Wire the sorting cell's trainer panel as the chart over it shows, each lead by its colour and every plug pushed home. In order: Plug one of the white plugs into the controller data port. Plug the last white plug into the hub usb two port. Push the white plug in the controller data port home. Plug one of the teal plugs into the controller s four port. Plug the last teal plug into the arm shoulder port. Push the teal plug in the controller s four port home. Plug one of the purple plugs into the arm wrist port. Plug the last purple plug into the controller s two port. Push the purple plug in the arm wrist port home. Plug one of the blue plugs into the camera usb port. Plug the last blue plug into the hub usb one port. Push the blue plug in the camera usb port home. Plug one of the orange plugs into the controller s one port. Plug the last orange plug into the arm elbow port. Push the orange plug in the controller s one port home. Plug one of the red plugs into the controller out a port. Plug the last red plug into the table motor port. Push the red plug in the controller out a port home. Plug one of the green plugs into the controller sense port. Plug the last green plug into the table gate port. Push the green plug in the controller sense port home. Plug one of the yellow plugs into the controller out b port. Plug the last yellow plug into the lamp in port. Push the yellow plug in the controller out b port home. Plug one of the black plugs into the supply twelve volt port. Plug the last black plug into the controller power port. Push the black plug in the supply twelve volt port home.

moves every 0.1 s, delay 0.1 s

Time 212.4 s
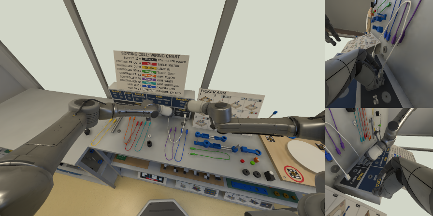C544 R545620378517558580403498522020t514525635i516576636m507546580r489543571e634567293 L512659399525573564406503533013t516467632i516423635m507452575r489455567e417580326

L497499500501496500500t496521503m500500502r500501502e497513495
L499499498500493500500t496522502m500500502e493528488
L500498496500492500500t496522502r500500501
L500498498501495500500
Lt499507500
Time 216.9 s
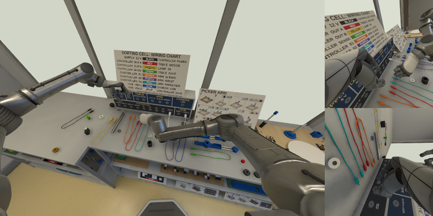C544 R472653379514565575402500518012t515530634i517570636m507547581r489543572e574600321 L436609385533592480420516442017t515472634i516426635m507453580r489457571e368562301

R502519499 L491499500496498499500
R501508499 L496498500498499500500
hold
R501499499
hold
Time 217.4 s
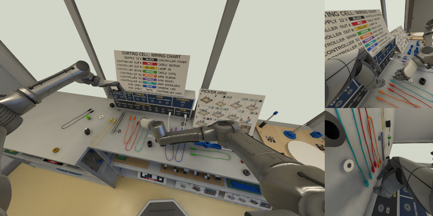C544 R472662379513565575402500517012t515530634i517570636m507547581r489543572e572605317 L431609386536590475423514438017t515472634i516426635m507453580r489457571e368562301

hold
hold
R502498500
L503499499
R502499500
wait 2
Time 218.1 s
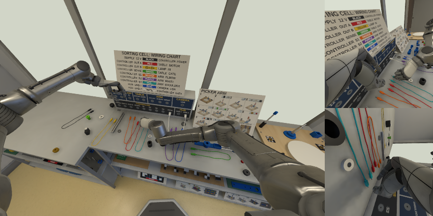C544 R472662380513565575402500517012t515530634i517570636m507547581r489543572e572605317 L432609386536590475423514438017t515472634i516426635m507453580r489457571e368562301

hold
R502503501
R503508503500501500500
R504513504499502500500
R504516505500503501500
R503515503500502501500
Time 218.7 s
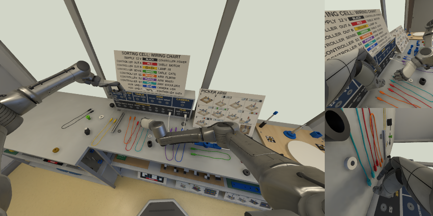C544 R473666381515565574402500519012t515530634i517570636m507547581r489543572e571607316 L432609386536590475423514438017t515472634i516426635m507453580r489457571e368562301

R501513501
R501509501
R501507500
hold
R501501499
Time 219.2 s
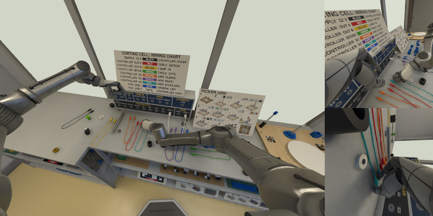C544 R474672383515565574402500521012t515530634i516570636m507547581r489543572e569611313 L432609386536590475423514438017t515472634i516426635m507453580r489457571e368562301

Ri500501500
Rt500502500i500498500
Rt501505500i501495500
hold
Rt501505500i501493500
Rt501505500i501492500
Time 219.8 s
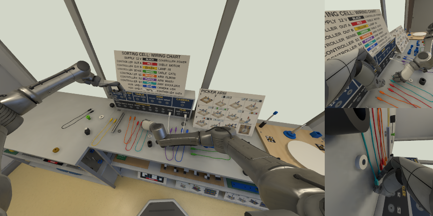C544 R473672383515565574402499520008t516533634i516568636m507547581r489543572e569612314 L432609386536590475423514438017t515472634i516426635m507453580r489457571e368562301

Rt501505500i501492499
Rt501505500i502490499
Rt501505500i502490499
Rt501506500
Rt501507498i502490497r500500499
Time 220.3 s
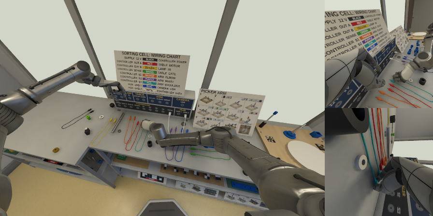C544 R473672383515565574402499520001t516537635i517562637m507547581r489543572e569612314 L432609387536590475423514438017t515472634i516426635m507453580r489457571e368562302

Rt502520493i504478491m500500497r500500497 L501499499
Rt504531485i507467483
Rt504533484i506463480m500500496r500500497
Rt504533484i505462480m500500497r500500497
Rt504533485m500500497r500500497
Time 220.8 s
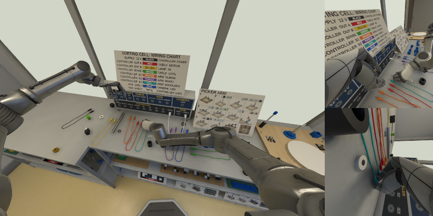C544 R473672383515565575402499520000t517540634i517560637m507548577r489543568e569612313 L432609386536590475423514438017t515472634i516426635m507453580r489457571e368562302

Rt504533485m500500497r500500497
Rt504533485m500500497r500501497
R503501500t504533484m500500497r500501497
R502496500t504533484m500500497r500501497e500493506
R501488500t504533484m500500497r500501497e501489509
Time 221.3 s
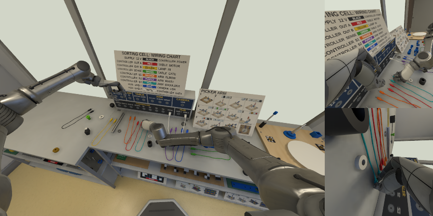C544 R474671383515565574402499521000t517540634i517560637m507548572r489545563e569611314 L432609386536590475423514438017t515472634i516426635m507453580r489457571e368562301

R499474498t504530487i507466483m500500497
R498464495501501499500t502522492i505473489m500500497r500501498
R497458486502502498500t502517494i504478491m500501497r500501499
R495457477503502498500t502521492i505475489r500501499
R493457468504503498500t503525490i505472488m500501500r500501500e497488508
